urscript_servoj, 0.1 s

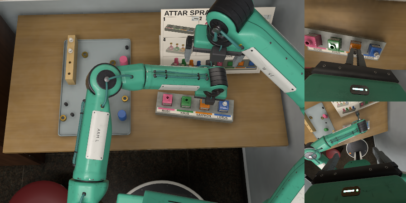R joints 143 15 -98 69 -42 112 -120, 490 -47 561, 0 1 -100, 0 -100 -1, 110. L joints 104 2 -108 87 106 -74 79, 546 -101 88, 0 0 -100, -1 -100 0, 11. Torso joints 523. Base. Camera 101 60 1344, 32 3 -95, 11 -99 0
servoj([2.5029, 0.2593, -1.7163, 1.2076, -0.7394, 1.9572, -2.0866]) # right
rq_move(0) # right
servoj([1.8217, 0.0382, -1.8869, 1.5112, 1.8447, -1.2930, 1.3843]) # left
rq_move(230) # left
set_torso([0.523])
set_base([0.000, 0.000, 0.0000])

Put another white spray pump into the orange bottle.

servoj([1.8188, 0.0386, -1.8866, 1.5088, 1.8466, -1.2942, 1.3810]) # left
rq_move(204) # left
set_base([0.000, 0.000, 0.0001])
